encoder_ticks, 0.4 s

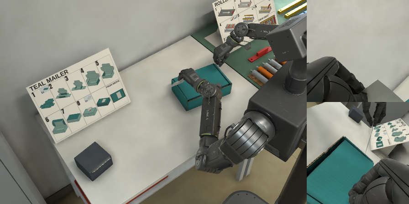R joints 46 63 -59 86 -74 55 121, 513 -304 142, 2 5 -100, 43 90 5, 0, tips 12 36 104, 17 43 106, 3 41 105, -10 42 103, -23 44 92. L joints 21 1 -52 97 -44 -53 54, 556 -79 195, 69 -7 -72, -70 19 -68, 0, tips 13 -33 104, 18 -42 105, 3 -44 105, -10 -42 102, -24 -41 92. Torso joints 865. Base. Camera -181 819 1391, 47 -44 -76, -72 -69 -5
2576,2762,1378,3026,1204,2671,3425,0,12,36,104,17,43,106,3,41,105,-10,42,103,-23,44,92,2288,2065,1459,3147,1547,1448,2659,0,13,-33,104,18,-42,105,3,-44,105,-10,-42,102,-24,-41,92,865,0,0,2048

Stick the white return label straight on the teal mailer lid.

2576,2761,1378,3025,1204,2671,3424,1,14,43,102,17,37,104,3,39,104,-10,42,103,-23,45,92,2389,1993,1288,2924,1319,1511,3031,0,14,-39,102,17,-41,104,3,-41,103,-11,-42,102,-23,-41,92,865,0,0,2048
